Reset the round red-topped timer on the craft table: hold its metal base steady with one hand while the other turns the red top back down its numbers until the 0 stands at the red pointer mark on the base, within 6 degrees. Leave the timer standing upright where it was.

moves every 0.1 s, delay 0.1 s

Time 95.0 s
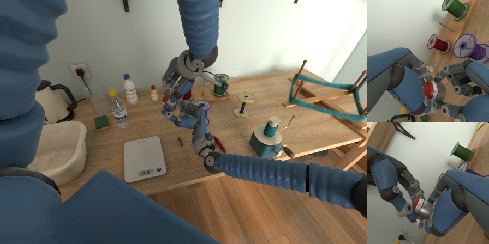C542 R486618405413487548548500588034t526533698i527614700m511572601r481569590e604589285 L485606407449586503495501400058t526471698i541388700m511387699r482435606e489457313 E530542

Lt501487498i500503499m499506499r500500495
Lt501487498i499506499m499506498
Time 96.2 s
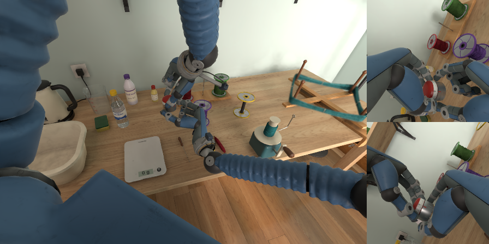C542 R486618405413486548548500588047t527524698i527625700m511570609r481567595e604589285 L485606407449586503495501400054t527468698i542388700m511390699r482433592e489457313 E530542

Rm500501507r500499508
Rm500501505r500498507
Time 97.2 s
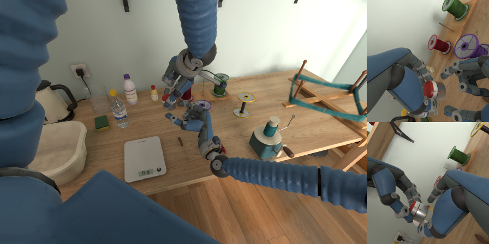C542 R495620400414487549549501587049t526523698i527626700m511570620r482565606e614588281 L483605411448586504493500400054t527469698i542388700m511390699r482432590e486457317 E530542

R530503482 L480483554500511499500e470504532
R520501487 L476482560501513499500e466505533
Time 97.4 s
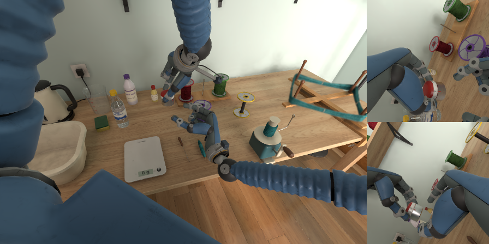C542 R501621397414487549549501587049t526523698i527626700m511570620r482565606e619587278 L481603419449586505489499401054t527468698i542388700m511390699r482432590e481457321 E530542

L474482562502514499500e465506533
L472483562502515499500e464508533
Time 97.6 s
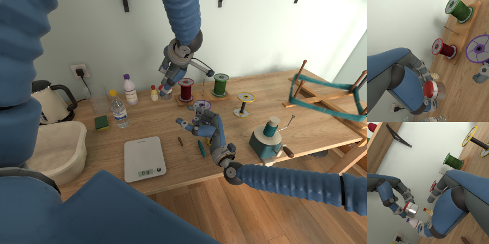C542 R505621395413487548549501587049t526523698i527626700m511570620r482565606e621587276 L477601429449586508481499402054t527468698i542388700m511390699r482432590e475457326 E530542

R501498498 L471484561502516499500e463510533
L469485561502516500500e462513534
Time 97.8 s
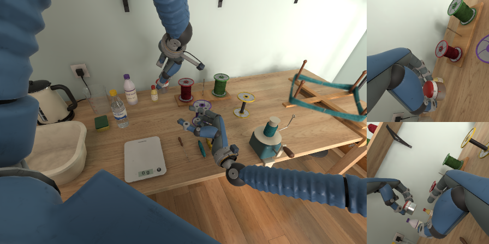C542 R505621394413487548549501587049t526523698i527626700m511570620r482565606e622587276 L473599440451586512474499404054t527468698i542388700m511390699r482432590e468458330 E530542

L468488561502516500500
L467492560502515500500
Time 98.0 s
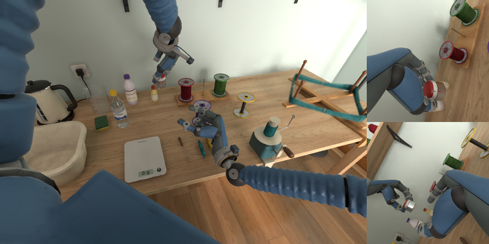C542 R506621394413487548548501587049t526523698i527626700m511570620r482565606e622587276 L468597450452586516465498406054t527468698i542388700m511390699r482432590e462459335 E530542

L466496560502515499500
L465503559502513499500
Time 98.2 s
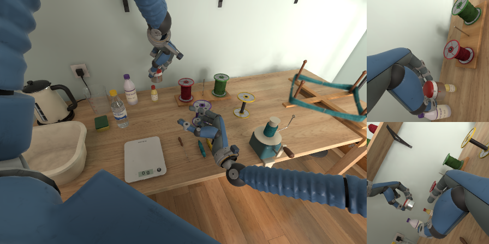C542 R506621394413487548548501587049t526523698i527626700m511570620r482565606e622587276 L463596460453586520457498410054t527468698i542388700m511390699r482432590e455462341 E530542

L465509559503511499500
L465518557503508500500
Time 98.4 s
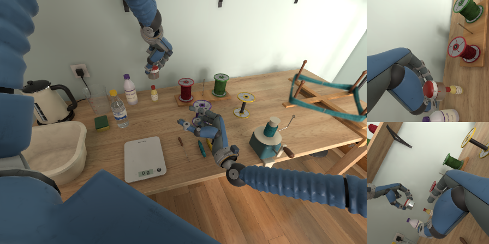C542 R506621394413487548548501587049t526523698i527626700m511570620r482565606e622587276 L458598470455586523451498413054t527468698i542388700m511390699r482432590e449467347 E530542

L467527553
L470537547
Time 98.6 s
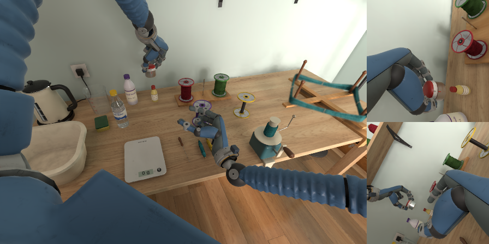C542 R506621394413487548548501587049t526523698i527626700m511570620r482565606e622587276 L453601479456586525447498415054t527468698i542388700m511390699r482432590e441474353 E530542

L474546541e489561541
L480548531e504558536
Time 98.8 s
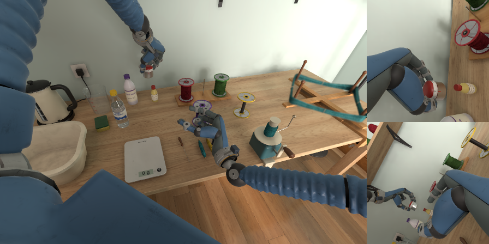C542 R506621394413487548548501587049t526523698i527626700m511570620r482565606e622587275 L448608486456586525447498415054t527468698i542388700m511390699r482432590e438482359 E530542

L486544522e518550528
L491538514e536543521
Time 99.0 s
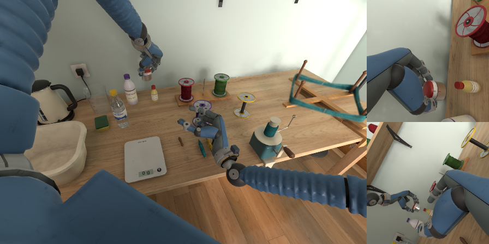C542 R506621394413487548548501587049t526523698i527626700m511570620r482565606e622587275 L444617491456586526447498415054t527468698i542388700m511390699r482432590e438489363 E530542

L494534509e559544518
L497536506501500500500e568550515
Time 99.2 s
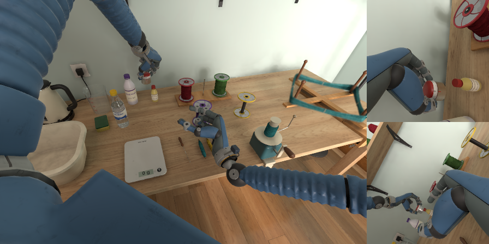C542 R506621394413487548548500588049t526523698i527626700m511570620r482565606e623587275 L443623494457586527447499415054t527468698i542388700m511390699r482432590e445494365 E530542

L498540506e566558515
L499542505e555560514
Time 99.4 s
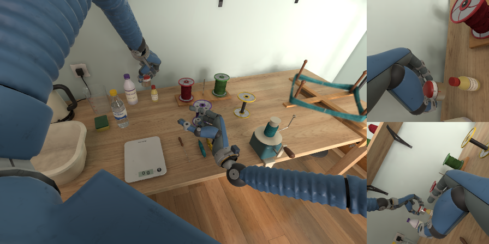C542 R506621394413486548548500588049t526523698i527626700m511570620r482565606e622587275 L441629495457587526447499415054t527468698i542388700m511390699r482432590e455501368 E530542

L501536504e534552511
L501528501502501501500e520542509
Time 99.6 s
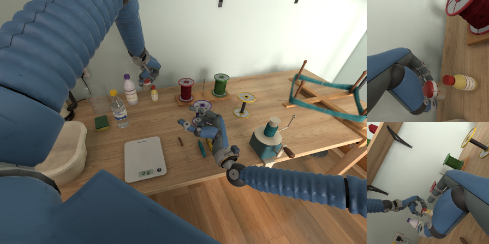C542 R506621394413487548548501587049t526523698i527626700m511570620r482565606e622587275 L441637496458587526447499415054t527468698i542388700m511390699r482432590e462508369 E530542

L501522498e514534506
L501517497e508529506
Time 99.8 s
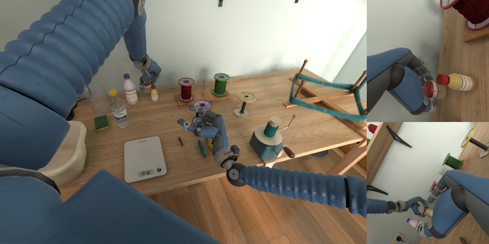C542 R506621394413486548548500588049t526523698i527626700m511570620r482565606e622587275 L441641497457586527446499416054t527468698i542388700m511390699r482432590e465513369 E530542

L502514496e504524505
L501510496e498518505
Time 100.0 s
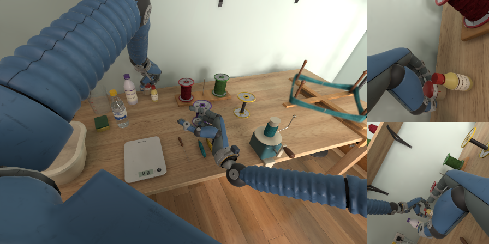C542 R506621394413486548548500588049t526523698i527626700m511570620r482565606e622587275 L441644497457586527446500416054t527468698i542388700m511390699r482432590e467516370 E530542

Le495513505
hold
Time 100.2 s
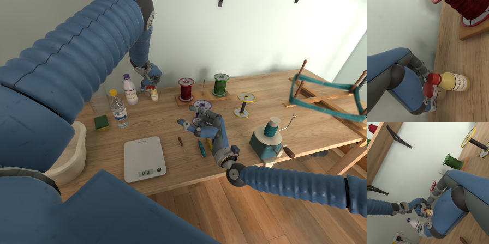C542 R506621394413486548548500588049t526523698i527626700m511570620r482565606e622587275 L441646497457586528446500416054t527469698i542388700m511390699r482432590e468517370 E530542

hold
hold
